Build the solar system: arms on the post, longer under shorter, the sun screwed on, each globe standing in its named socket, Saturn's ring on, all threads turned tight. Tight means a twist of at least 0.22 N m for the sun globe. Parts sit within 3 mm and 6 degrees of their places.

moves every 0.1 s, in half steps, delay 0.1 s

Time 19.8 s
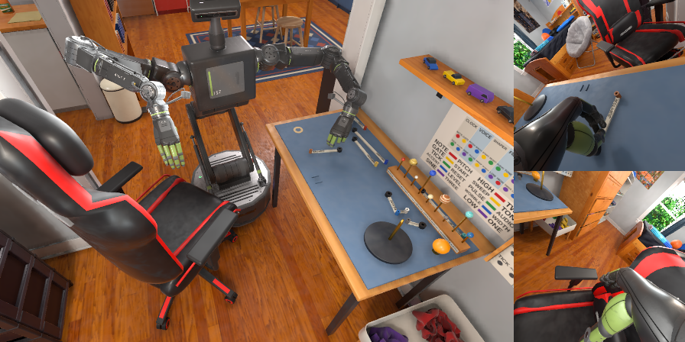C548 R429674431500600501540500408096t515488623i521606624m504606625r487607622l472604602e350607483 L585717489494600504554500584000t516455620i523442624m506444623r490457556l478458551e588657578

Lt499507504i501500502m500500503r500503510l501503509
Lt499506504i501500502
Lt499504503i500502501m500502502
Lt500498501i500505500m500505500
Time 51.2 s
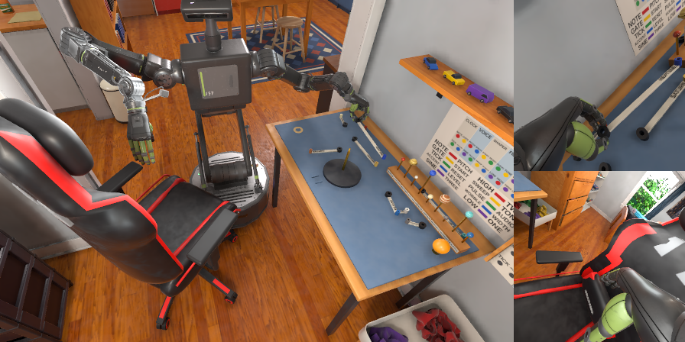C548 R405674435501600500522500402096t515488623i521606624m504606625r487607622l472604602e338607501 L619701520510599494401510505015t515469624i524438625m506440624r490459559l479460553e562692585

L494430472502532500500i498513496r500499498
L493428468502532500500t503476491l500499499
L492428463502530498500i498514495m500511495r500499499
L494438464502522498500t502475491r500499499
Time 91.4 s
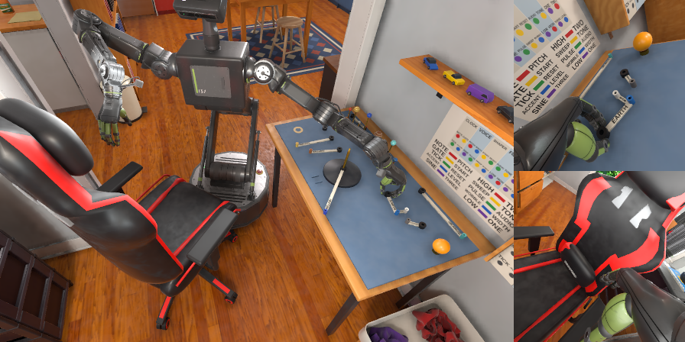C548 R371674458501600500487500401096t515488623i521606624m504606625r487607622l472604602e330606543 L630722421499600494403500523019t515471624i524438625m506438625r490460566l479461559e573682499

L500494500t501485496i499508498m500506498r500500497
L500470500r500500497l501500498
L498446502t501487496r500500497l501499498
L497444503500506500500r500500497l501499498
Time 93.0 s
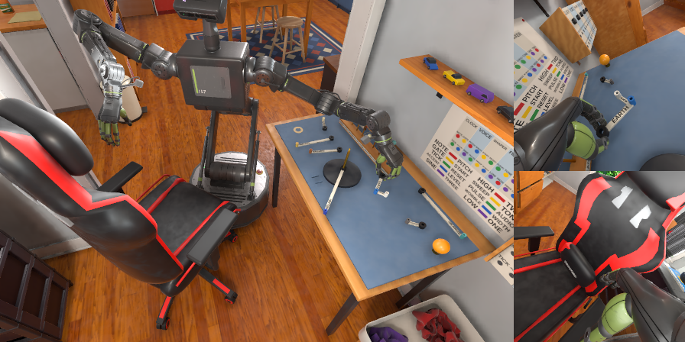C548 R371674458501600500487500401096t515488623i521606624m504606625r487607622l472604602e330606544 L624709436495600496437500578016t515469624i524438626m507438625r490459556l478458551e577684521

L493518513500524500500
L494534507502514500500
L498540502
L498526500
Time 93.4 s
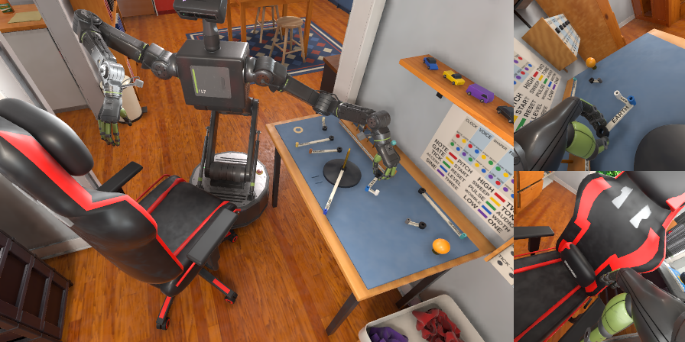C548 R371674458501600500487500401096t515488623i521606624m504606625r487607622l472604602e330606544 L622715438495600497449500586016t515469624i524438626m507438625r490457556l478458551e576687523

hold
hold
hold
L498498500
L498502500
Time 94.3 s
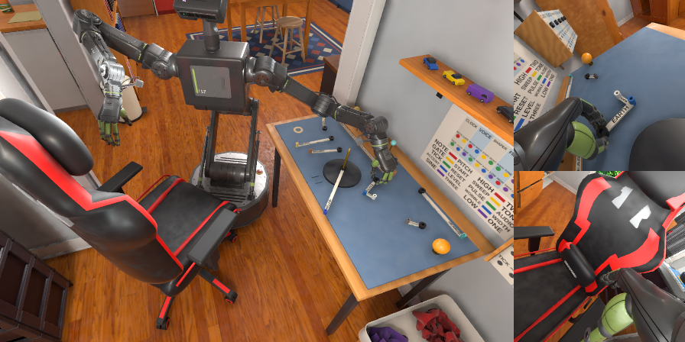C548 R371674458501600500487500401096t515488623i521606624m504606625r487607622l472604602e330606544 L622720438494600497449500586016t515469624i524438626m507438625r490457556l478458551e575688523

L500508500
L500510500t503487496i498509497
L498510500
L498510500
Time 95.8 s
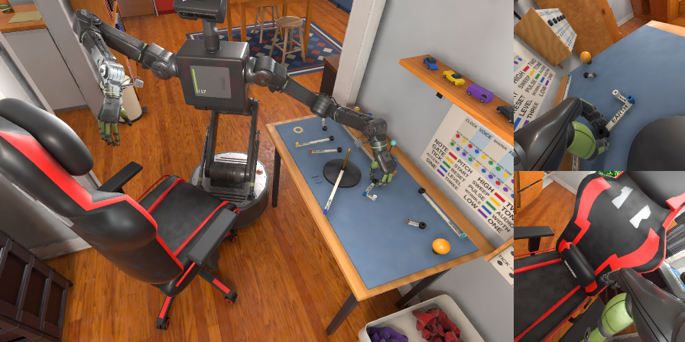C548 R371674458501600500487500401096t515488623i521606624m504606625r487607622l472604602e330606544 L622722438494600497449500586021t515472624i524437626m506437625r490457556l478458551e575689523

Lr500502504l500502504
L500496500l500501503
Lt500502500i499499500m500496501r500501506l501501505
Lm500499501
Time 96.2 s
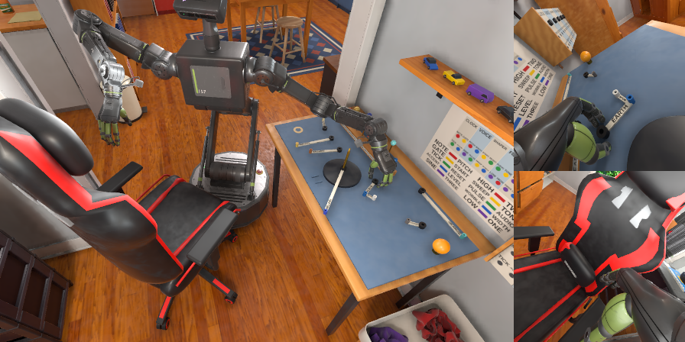C548 R371674458501600500487500401096t515488623i521606624m504606625r487607622l472604602e330606544 L622722438494600497449500586035t515479625i524428626m506429625r490459560l478460554e575689523

L498498500t500499500r500501504l500500503
Lm501500500r500500502l500500502
Lr500500502l500500502
Lr500500502
hold
L498482500500498500500t500497499i500503499m500502499l501501501
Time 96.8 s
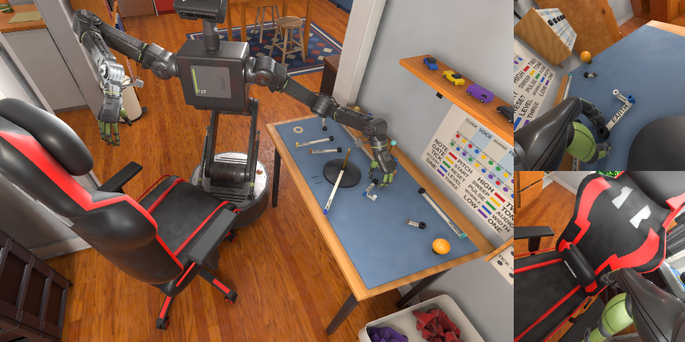C548 R371674458501600500487500401096t515488623i521606624m504606625r487607622l472604602e330606544 L622721438494600497449500586034t515478625i523429626m507428625r490460565l478460559e575689523

L502454500498496500500t500491499i500506499m499505499r500500499l501500500
L513436505497488497500t501484496i500509498m499508498r500500497l500500497
L530436511497478497500t500499500i500501500m500502500r500500501l500500501
L542444516495472497500t500498500i500501500m500502500r500500501l500500501
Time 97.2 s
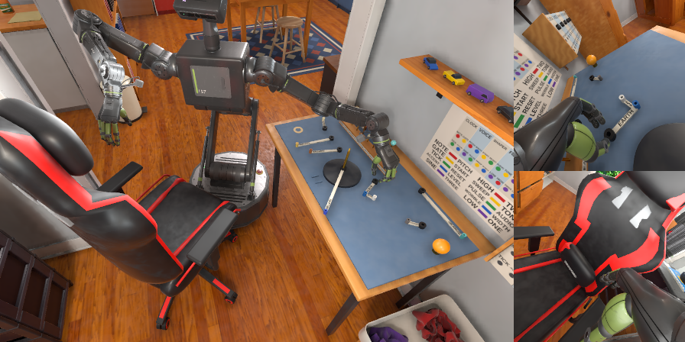C548 R371674458501600500487500401096t515488623i521606624m504606625r487607622l472604602e330606544 L625712439496600495443502582017t516467622i523436624m506434624r490460564l479460558e577686523

L546458516495472497500t499508502i500497501m500498501
L536474512497480497500m500499501
L517488506498490498500
hold
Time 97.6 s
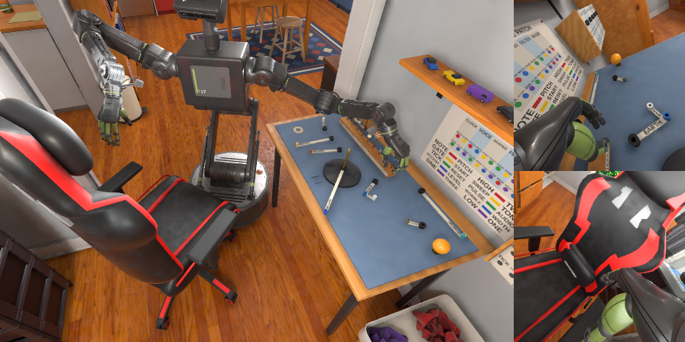C548 R371674458501600500487500401096t515488623i521606624m504606625r487607622l472604602e330606544 L634704442499600491430506571025t515473624i523433625m506433625r490460566l479461559e578683522

hold
hold
B500500492
B500500476
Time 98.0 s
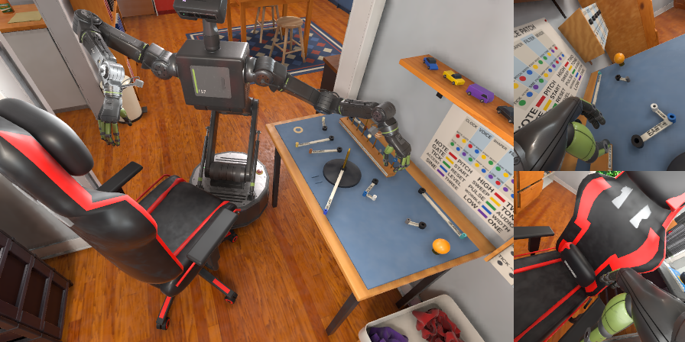C548 R370674459501600500486500401096t515488623i521606624m504606625r487607622l472604602e330606545 L633704441499600491430506571026t515474624i523433625m506433625r490460566l479461559e577684521

B500500459
B500500447
B500500439
B500500437
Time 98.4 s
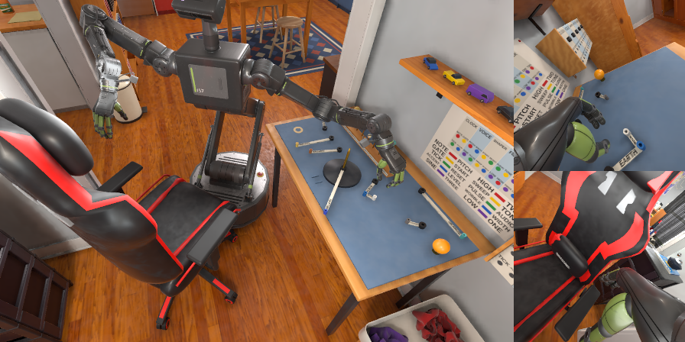C548 R359674473501600500471500404096t515488623i521606624m504606625r487607622l472604602e332606564 L615704414498600491442506581026t515474624i523433625m506433625r490460566l479461559e573684503

B500500442
B500500451
B500500465
L498498500 B500500483
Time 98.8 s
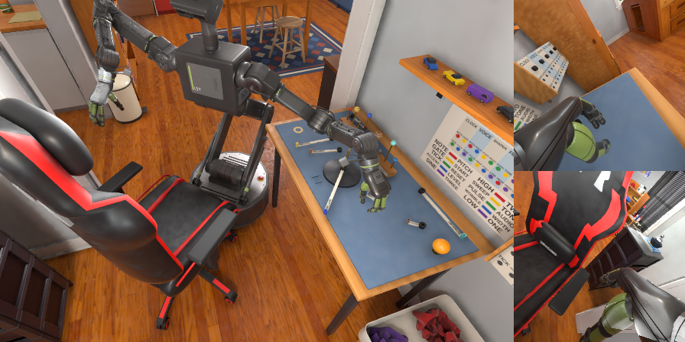C548 R349674488501600500457500410096t515488623i521606624m504606625r487607622l472604602e336607582 L594704392497600492455506589026t515474624i523433625m506433625r490460566l479461559e565684485

hold
hold
L522490501498488498500 B500500500
L549480501495476497500
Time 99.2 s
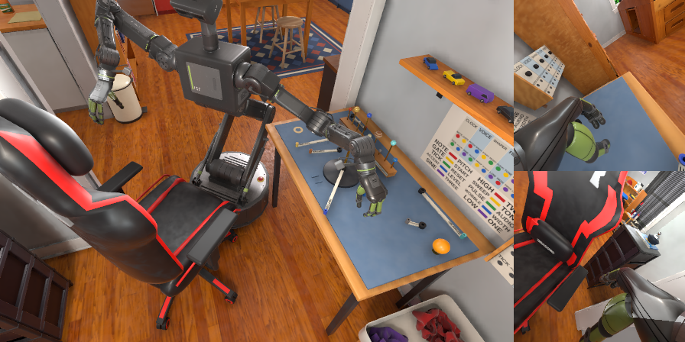C548 R349674489501600500457500410096t515488623i521606624m504606625r487607622l472604602e337606583 L595704391498600491452506587026t515474624i523433625m506433625r490460566l479461559e565683484

L566478500493468496500
L573482502493466494500
L575486503494464492500
L574490500494464492500
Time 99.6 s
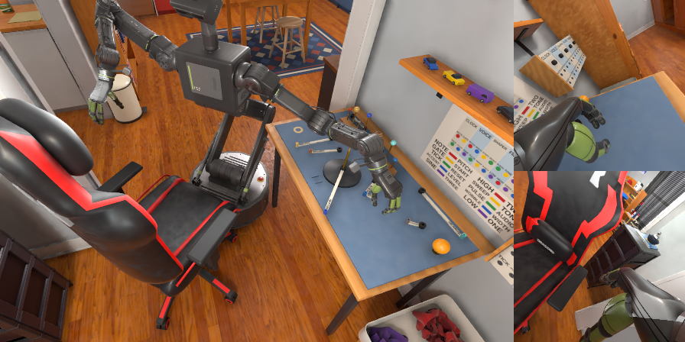C548 R349674489501600500457500410096t515488623i521606624m504606625r487607622l472604602e337606583 L611700391504599486432513572026t515474624i523433625m506433625r490460566l479461559e566680482

L574496500494464492500
L572502500494464492500
L568510499496464491500
L566520500496464491500
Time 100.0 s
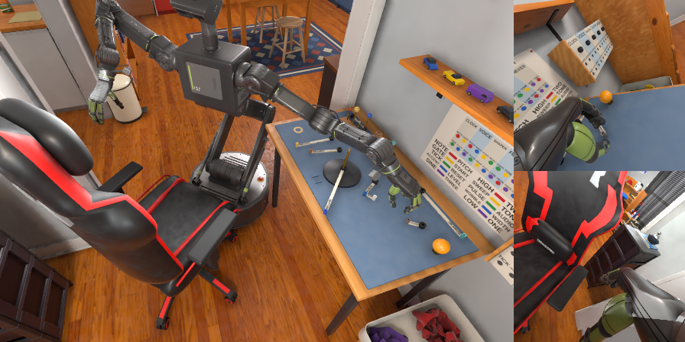C548 R349674489501600500457500410096t515488623i521606624m504606625r487607622l472604602e337606583 L628702390513598484416519551026t515474624i523433625m506433625r490460566l479461559e566674476

L553532502496468491500
L537544500497474493500
L521550499499484496500
L504548499
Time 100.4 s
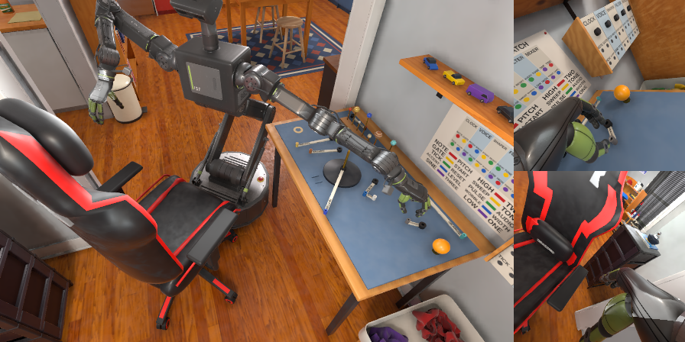C548 R349674489501600500457500410096t515488623i521606624m504606625r487607622l472604602e337607583 L637711390520597485409523533026t515474624i523433625m506433625r490460566l479461559e563671470

L498532500
hold
hold
hold
hold
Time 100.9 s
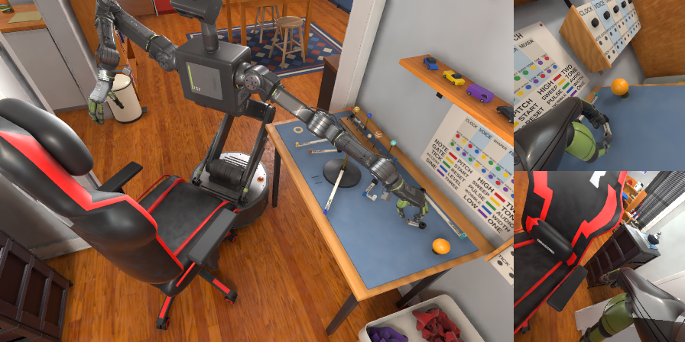C548 R349674489501600500457500410096t515488623i521606624m504606625r487607622l472604602e337607583 L637715390520597486409524533026t515474624i523433625m506433625r490460566l479461559e562672469

hold
L500510500
L504522501t500499500m500501500
L504524501t501494499i500502499m500503499r500500499
L500516500t500499500i501500500m500501500r500500501
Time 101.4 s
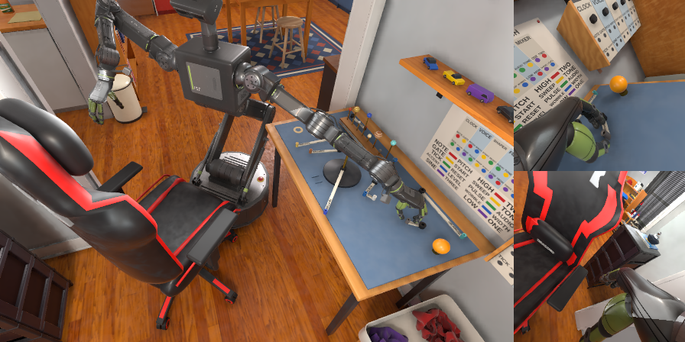C548 R349674489501600500457500410096t515488623i521606624m504606625r487607622l472604602e337607583 L638719390520597486409524533024t515473624i523434625m506434625r490460566l479461559e561673467

L498508502t500494499i500503500m500503499r500500499
Lt501489497i499505499m500505498r500500497l500500497
Lt500502500i500499500m500499500r499500500l500501500
Lt500500501i500503500m500503501r500500501l500500501
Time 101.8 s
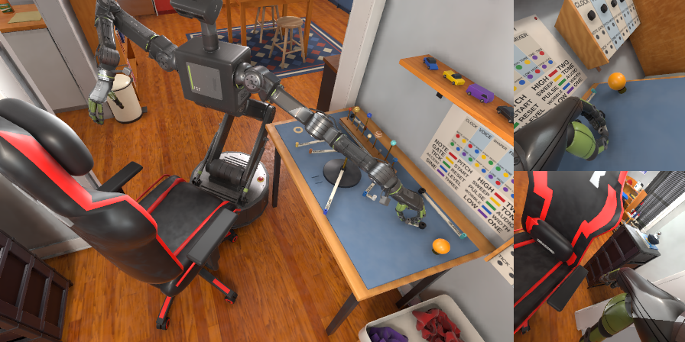C548 R349674489501600500457500410096t515488623i521606624m504606625r487607622l472604602e337607583 L638721390520597486409524533013t516465622i523437624m506438624r490460564l479461558e560673467

hold
hold
Lt500497500i500504500m500505500
Lt500496500i500504500m500505500
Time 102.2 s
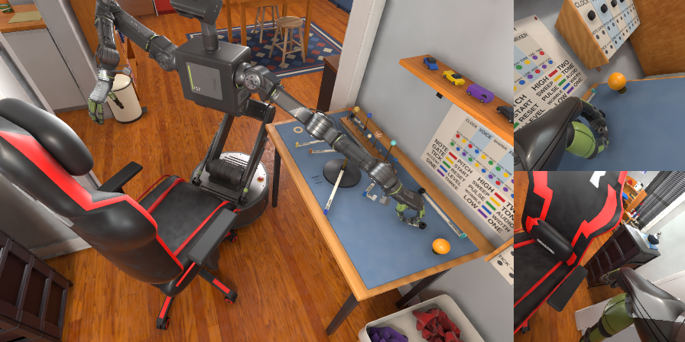C548 R349674489501600500457500410096t515488623i521606624m504606625r487607622l472604602e337607583 L638721390520597486409524533013t515467624i523439625m506440625r490460566l478461560e560673467

Lm500505500
Lt500501500i500504500
Lt500497499i500501500m500502499
Lt501490497i499503499m500504498r500500498l500500498
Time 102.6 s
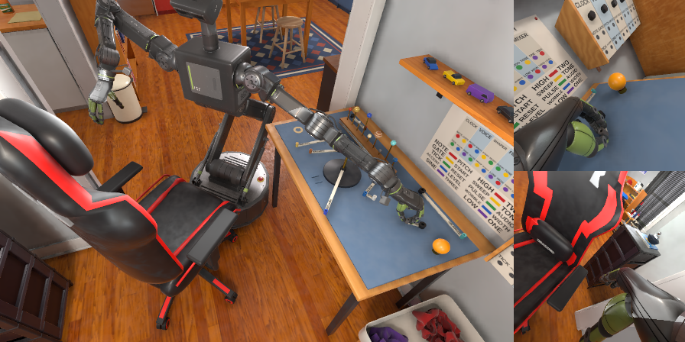C548 R349674489501600500457500410096t515488623i521606624m504606625r487607622l472604602e337607583 L638720390520597486409524533009t515467624i524443625m506444626r490460566l478461560e560673467

Lt501483494i499505497m500507496r500500497l501500497
L498494500t501483494i499507497
L498470500t501484494i499508497m499508496r500500497l501499497
L498442502t500488496i498507498m499507497r500500497
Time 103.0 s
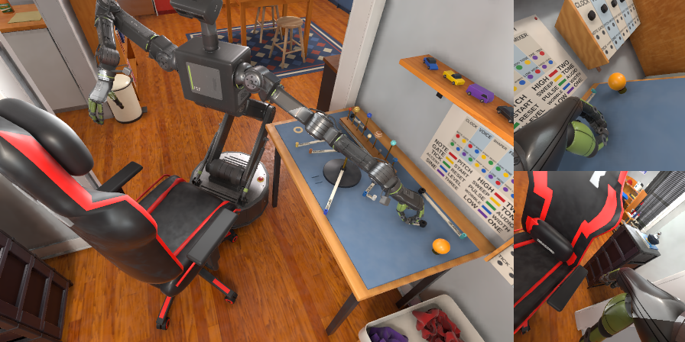C548 R349674489501600500457500410096t515488623i521606624m504606625r487607622l472604602e337607583 L638718390520597485409524533005t516463623i524442625m507444625r490460563l479460557e561672468

L488432506500498498500t500491497i498506498m499505498l500500498
L477434509500498500500r500500497l500500498
L457444517500498500500t500489497l500500498
L438452529500496500500t500486495i499508497m500506497r500499497l500499498
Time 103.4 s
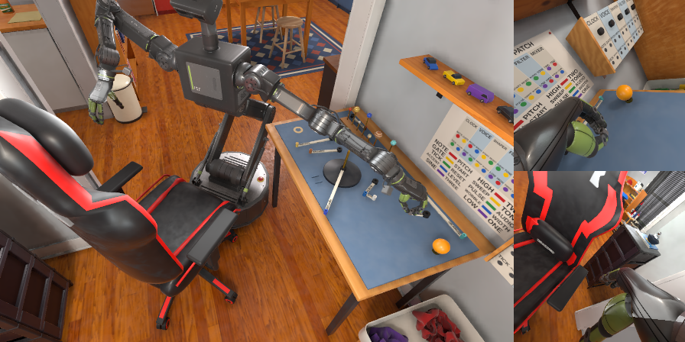C548 R349674489501600500457500410096t515488623i521606624m504606625r487607622l472604602e337607583 L633704392521597486408525532006t516464624i523442625m506445625r490460559l479460554e565673475

L424464538500494500500t501484495m500507497l500499498e506542555
L415474542500494500500l500499498e499546549
L409484547502494502500r499499499e492548543
L407494547502494502500i498508497l500499499e489544539
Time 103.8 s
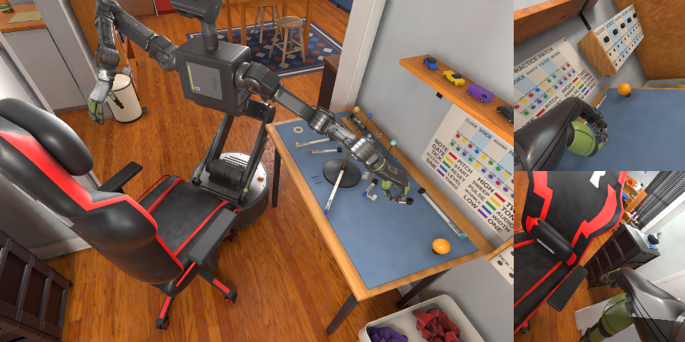C548 R349674489501600500457500410096t515488623i521606624m504606625r487607622l472604602e337606583 L616698402522597486407525528005t516463624i524443625m506445625r490459557l478459552e566683486

L408502545502494502500e488540534
L406512544502494502500r500499499e485540531
L411524541502494500500e483538531
L415534538502494500500e481536531
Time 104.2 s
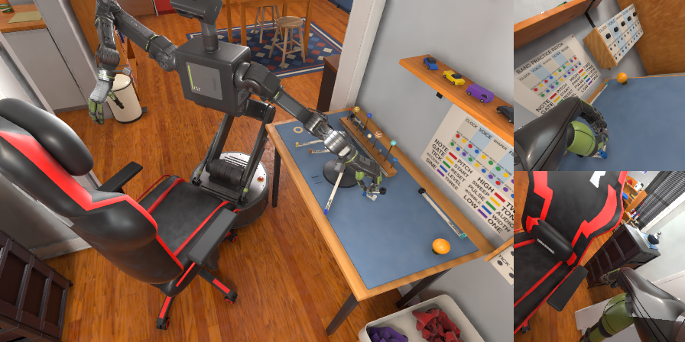C548 R349674489501600500457500410096t515488623i521606624m504606625r487607622l472604602e337606583 L596701412523597487406525524005t516463624i523442625m506445625r490458556l478458551e563692494

L434546530502496502500
L455554519502496502500
L475558509
L489556502
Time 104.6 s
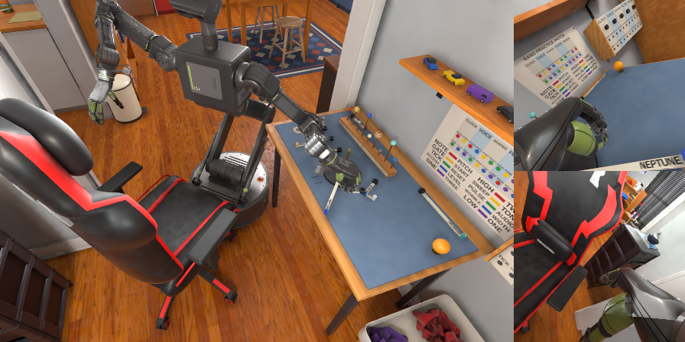C548 R349674489501600500457500410096t515488623i521606624m504606625r487607622l472604602e337606583 L586712418522597488405525521005t516463624i523442625m506445625r490458556l478458551e558699499

L498538500
hold
L498500500
hold
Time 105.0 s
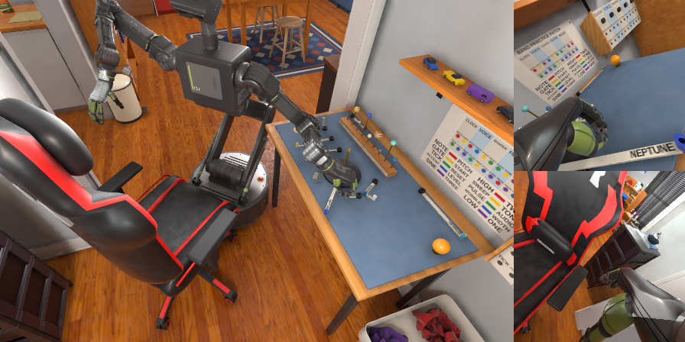C548 R349674489501600500457500410096t515488623i521606624m504606625r487607622l472604602e337606583 L586717418522597488405524521005t516463624i523442625m506445625r490458556l478458551e557701501

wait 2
Lt500485494r500499499
L498498498
hold
Lt500487495m500506497
Lt499490496i499506498m500504498
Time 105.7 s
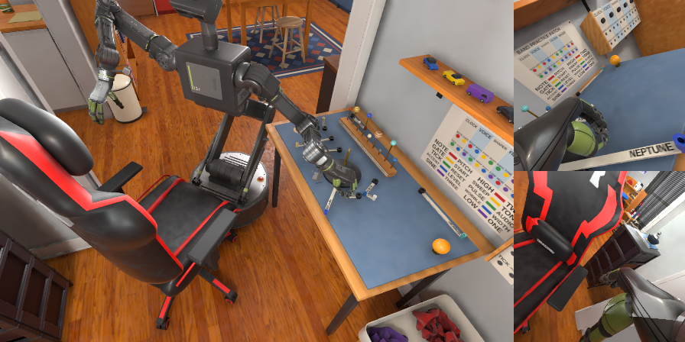C548 R349674489501600500457500410096t515488623i521606624m504606625r487607622l472604602e337606583 L585717418522597488405524521005t515463624i523442625m506445625r490457556l478458551e557701501

hold
L500500498
L500504498
L498508500
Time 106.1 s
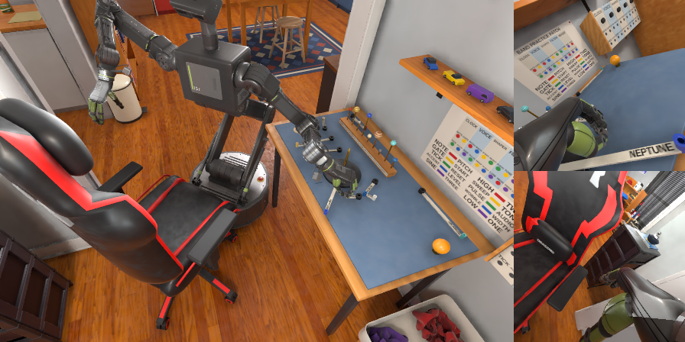C548 R349674489501600500457500410096t515488623i521606624m504606625r487607622l472604602e337606583 L586717417522597488405524521006t515464623i523443625m506444625r490457556l478458551e557701501

L498510500
L498510500
L498508500e503498505
L498508500t501490497
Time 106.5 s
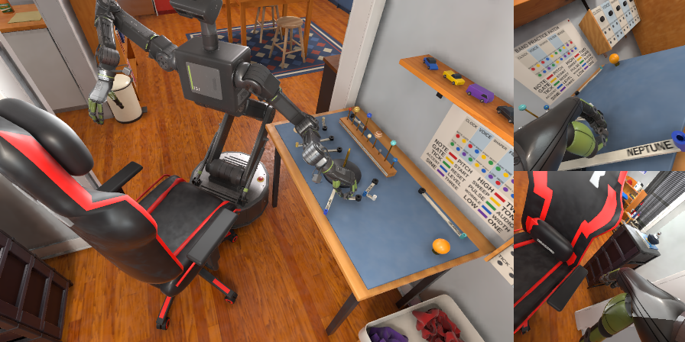C548 R349674489501600500457500410096t515488623i521606624m504606625r487607622l472604602e337606583 L585719417522597488405524521006t515464623i523443625m506444625r490457556l478458551e557701501

L500508500
L500510500
L498510500
L498498500t501488496i499507498m500505498
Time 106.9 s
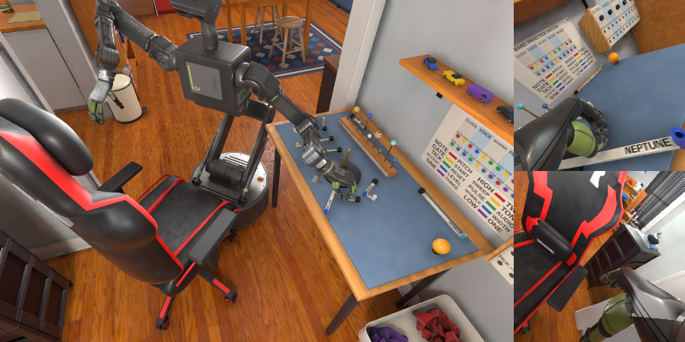C548 R348674489501600500457500410096t515488623i521606624m504606625r487607622l472604602e337606583 L586721417522597488405524521006t515464623i524442625m506444625r490457556l478458551e556701502

hold
hold
hold
hold
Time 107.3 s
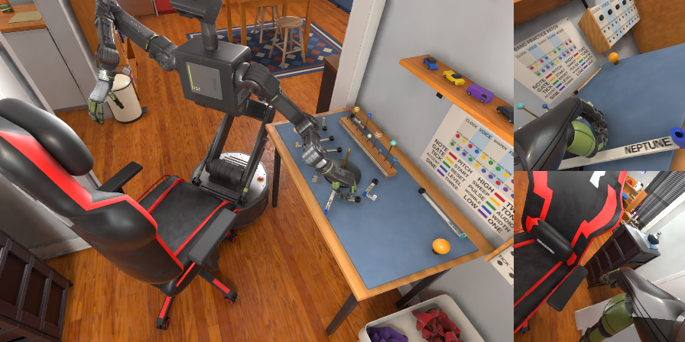C548 R349674489501600500457500410096t515488623i521606624m504606625r487607622l472604602e337606583 L586721417522597488405524521005t515463623i524443625m507444625r490457556l478458551e556701502

hold
L498498498t501494499i499503499m500503499
Lt500501500i500501500m500501500
Lt500502500i500498500m500498500
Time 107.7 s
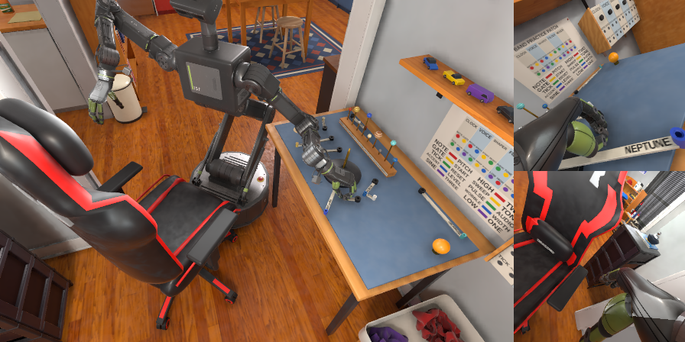C548 R349674489501600500457500410096t515488623i521606624m504606625r487607622l472604602e337606583 L586720417522597488405524521006t515464624i524442625m507444625r490457556l478458551e556701501

Lt500504500i500496500m500496500
Lt500507500i500492500m500490500r500501502l500501501
Lt500508501i500492500m500489500r500502506l501502505
Lt500504500i500495500m500494500r500501504l500501503
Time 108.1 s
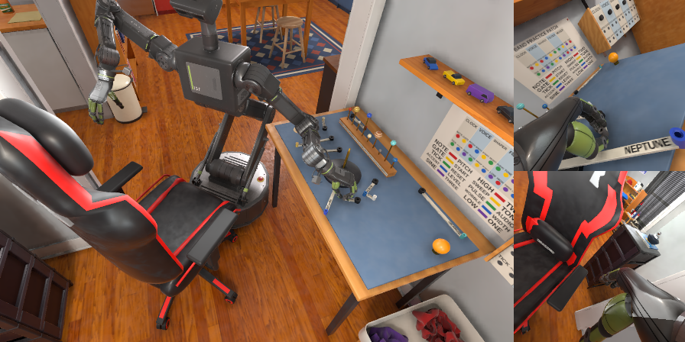C548 R349674489501600500457500410096t515488623i521606624m504606625r487607622l472604602e337606583 L586720417522597488405524521018t515470624i524437625m507437625r490458557l478458551e556701501

Lr500503504l501502506
Lt500501500r500501505
hold
Ll500500502
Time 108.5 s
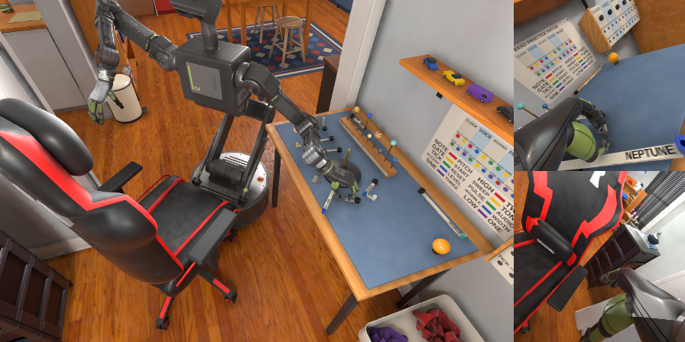C548 R349674489501600500457500410096t515488623i521606624m504606625r487607622l472604602e337606583 L586720417522597488405524521024t515472624i524433625m507433625r490460563l479461558e556701501

L498496500r500500502
L500480500498500500500t500508500i500494500m500494500l500500501
L504454501498502502500t500507500r500500501
L520434502495502503500
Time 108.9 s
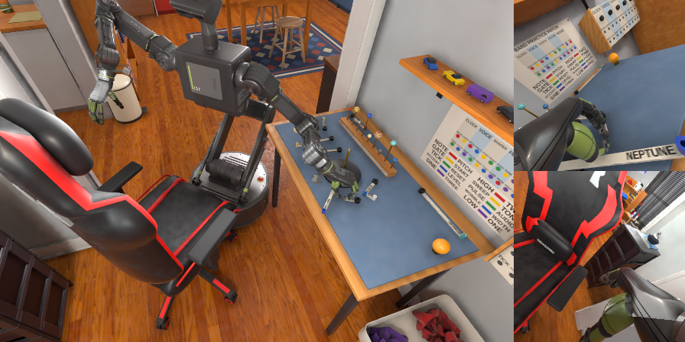C548 R349674489501600500457500410096t515488623i521606624m504606625r487607622l472604602e337606583 L586717417522597487405524521030t515476624i524431625m507431625r490460566l478461559e557701501

L542420505490500506500
L561420510488498508500e520476494
L575428511488494508500e520472492
L584436511490492506500e520472486
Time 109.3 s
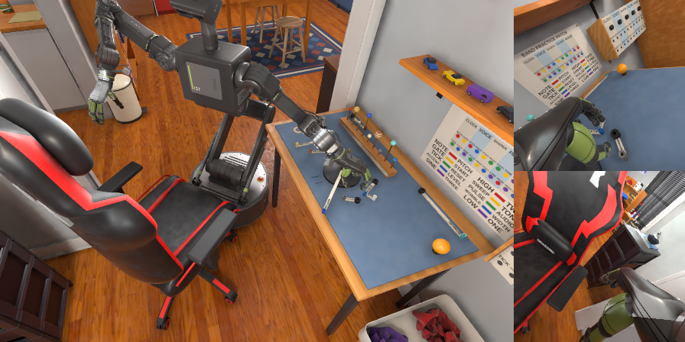C548 R349674489501600500457500410096t515488623i521606624m504606625r487607622l472604602e337606583 L596701419517597481404521519037t515479624i524427625m507427625r490460566l479461559e561696499

L587440505491490504500e519468478
L588444499493486503500e523460470
L590444494496484499500
L587448485501482496500
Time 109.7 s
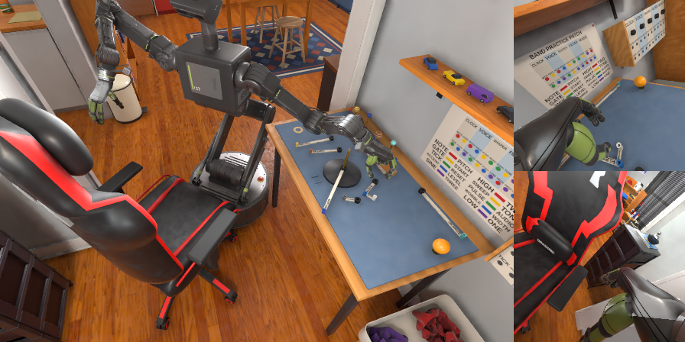C548 R349674489501600500457500410096t515488623i521606624m504606625r487607622l472604602e337607583 L616689419515596476402518509037t515479624i524427625m507427625r490460566l479461559e566687493

L588448473501478494500
L579456460504476493500
L569468450507474489500
L556482451507476487500
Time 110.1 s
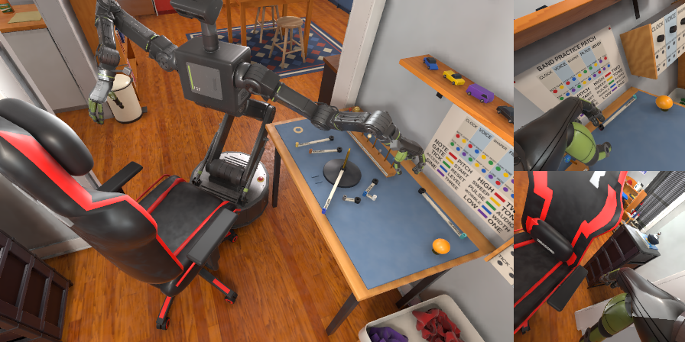C548 R349674489501600500457500410096t515488623i521606624m504606625r487607622l472604602e337607583 L635679412521596481402520494037t515479624i524427625m507427625r490460566l479461559e570668480

L543500465505480489500e502408466
L530516474502484490500e497414475
L534534487496486491500e493438478
L542558505490490492500e496478489
